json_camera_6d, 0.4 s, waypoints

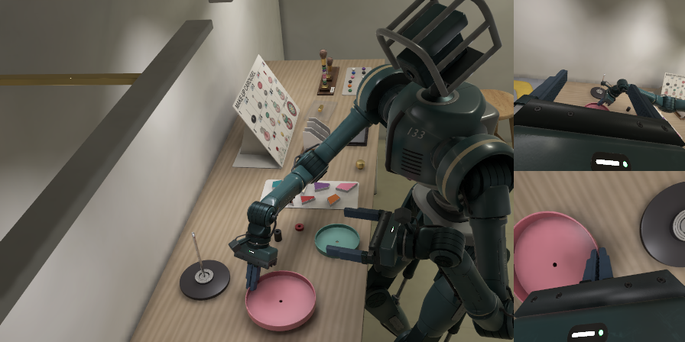R -15 316 1494, -13 96 24, -83 -24 50, 3. L 176 125 1120, -89 -10 44, 41 -58 71, 110. Base. Camera 1171, -12 -80 -59
{"right": {"position": [-0.015, 0.316, 1.494], "rotation": [-0.543, 0.135, -0.829, -0.830, -0.237, 0.505], "gripper": 0.003}, "left": {"position": [0.176, 0.125, 1.120], "rotation": [-0.182, -0.811, -0.556, 0.410, -0.576, 0.707], "gripper": 0.110}, "base": [0.000, 0.000, 0.000]}

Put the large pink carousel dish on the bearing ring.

{"right": {"position": [-0.082, 0.189, 1.460], "rotation": [-0.820, -0.012, -0.572, -0.505, -0.454, 0.734], "gripper": 0.000}, "left": {"position": [0.176, 0.125, 1.120], "rotation": [-0.182, -0.811, -0.556, 0.410, -0.576, 0.707], "gripper": 0.110}, "base": [0.000, 0.000, 0.000]}
